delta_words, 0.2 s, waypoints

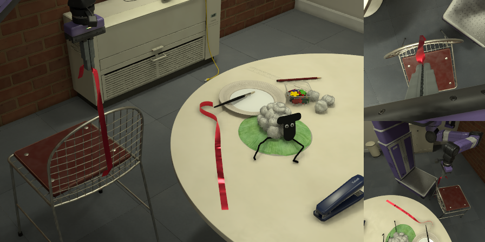R -284 732 1359, 0 100 0, -75 0 -67, 2. Camera 1684, 0 57 82, 100 0 0

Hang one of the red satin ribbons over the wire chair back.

R left 21 down 14 away 37 open 3
